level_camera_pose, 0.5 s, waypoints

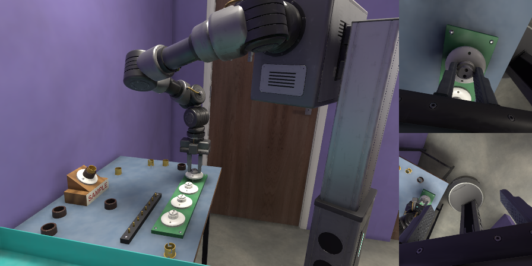R 188 -31 1231, 0 100 0, 84 0 53, 110. L -3 400 928, 0 100 0, 98 0 -19, 29. Camera 453, 1 26 97, 100 -4 0
R547492558500600500584500553110 L499600482500600500598500481029

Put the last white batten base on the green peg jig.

L499603482500600500598500481000
